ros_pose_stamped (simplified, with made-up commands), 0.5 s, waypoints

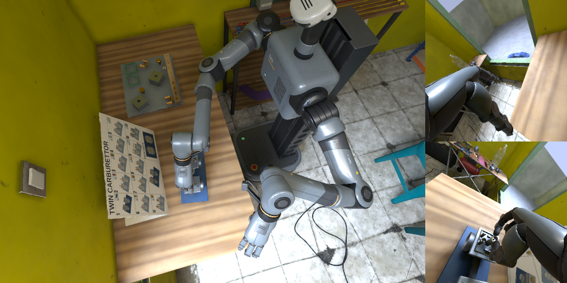R 579 265 117, 0 0 -100, 36 93 0, 4, tips 17 30 107, 25 58 109, 6 44 68, -13 42 60. L 423 509 238, 1 0 -100, -64 -77 0, 96, tips 17 13 122, 29 -106 123, 6 -107 125, -18 -107 121. Base. Camera 523 502 1064, -8 -38 -92, -96 29 -3
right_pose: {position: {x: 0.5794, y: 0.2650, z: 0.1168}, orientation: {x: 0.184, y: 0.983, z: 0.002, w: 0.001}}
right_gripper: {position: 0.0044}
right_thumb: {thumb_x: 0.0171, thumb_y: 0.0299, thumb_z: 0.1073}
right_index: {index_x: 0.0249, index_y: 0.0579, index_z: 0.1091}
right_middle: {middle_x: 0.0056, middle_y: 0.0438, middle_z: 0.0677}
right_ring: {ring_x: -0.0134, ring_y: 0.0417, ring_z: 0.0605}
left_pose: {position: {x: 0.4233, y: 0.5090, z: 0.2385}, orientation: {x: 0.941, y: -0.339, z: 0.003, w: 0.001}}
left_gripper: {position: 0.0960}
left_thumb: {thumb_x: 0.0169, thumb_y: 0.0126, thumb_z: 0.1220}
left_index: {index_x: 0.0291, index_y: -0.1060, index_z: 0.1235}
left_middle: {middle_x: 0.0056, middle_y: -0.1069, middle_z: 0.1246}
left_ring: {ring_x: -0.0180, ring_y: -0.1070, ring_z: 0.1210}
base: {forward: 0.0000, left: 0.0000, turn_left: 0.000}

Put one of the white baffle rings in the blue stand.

right_pose: {position: {x: 0.5790, y: 0.2647, z: 0.1069}, orientation: {x: 0.184, y: 0.983, z: 0.001, w: 0.007}}
right_gripper: {position: 0.0000}
right_thumb: {thumb_x: 0.0180, thumb_y: 0.0324, thumb_z: 0.1063}
right_index: {index_x: 0.0249, index_y: 0.0550, index_z: 0.1078}
right_middle: {middle_x: 0.0056, middle_y: 0.0439, middle_z: 0.0676}
right_ring: {ring_x: -0.0132, ring_y: 0.0417, ring_z: 0.0604}
